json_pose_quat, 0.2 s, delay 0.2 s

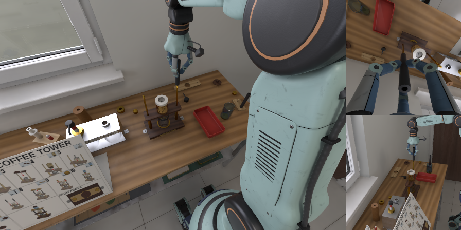R 467 -24 342, -2 1 -100, 17 99 0, 11, tips 0 -13 146, 13 7 146, -11 6 146. Base. Camera 41 181 713, 53 -23 -81, -40 -92 0
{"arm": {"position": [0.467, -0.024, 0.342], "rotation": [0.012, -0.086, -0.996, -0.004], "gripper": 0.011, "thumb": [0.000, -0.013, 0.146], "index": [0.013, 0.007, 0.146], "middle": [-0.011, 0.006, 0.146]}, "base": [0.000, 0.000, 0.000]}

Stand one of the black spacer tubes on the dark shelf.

{"arm": {"position": [0.467, -0.024, 0.333], "gripper": 0.000, "thumb": [0.000, -0.001, 0.140], "index": [-0.003, -0.002, 0.137], "middle": [0.004, 0.000, 0.138]}}
